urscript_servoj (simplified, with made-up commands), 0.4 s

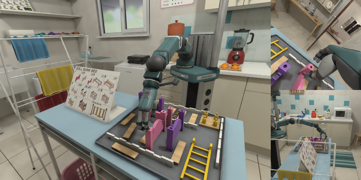R joints -40 66 40 37 5, 651 527 140, -3 4 -100, 81 59 0, 42, tips 15 18 124, 21 75 125, 4 76 125. Torso joints 637. Base. Camera 850 930 462, -32 -87 -37, -93 36 -4
servoj([-0.7047, 1.1469, 0.6955, 0.6525, 0.0938])
rq_move(143)
set_thumb([0.015, 0.018, 0.124])
set_index([0.021, 0.075, 0.125])
set_middle([0.004, 0.076, 0.125])
set_torso([0.637])
set_base([0.000, 0.000, 0.0000])

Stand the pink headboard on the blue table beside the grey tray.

servoj([-0.7057, 1.1883, 0.7220, 0.5846, 0.0946])
rq_move(144)
set_thumb([0.015, 0.019, 0.124])
set_index([0.021, 0.076, 0.125])
set_base([0.000, 0.000, -0.0001])
